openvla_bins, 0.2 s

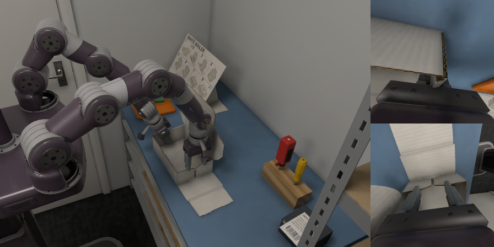R 41 156 1200, -3 78 62, -89 26 -38, 60. L -76 75 1399, 35 60 72, -46 -56 69, 14. Base. Camera 956, 1 -78 -63

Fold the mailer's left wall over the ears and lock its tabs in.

129 128 128 128 128 128 166 129 121 123 128 128 128 33 128 128 128
